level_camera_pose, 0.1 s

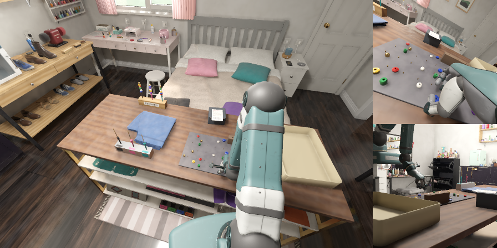R 188 813 461, -22 97 11, 45 0 89, 17, tips 17 24 107, 17 70 108, 6 44 74. Base. Head -8 47. Camera 1677, 0 72 70, 100 0 0
R547703365478597511545500589017t500500500i500500500m500500500 B500500500 E500500

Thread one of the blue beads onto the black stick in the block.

R554706364479597513552500585017
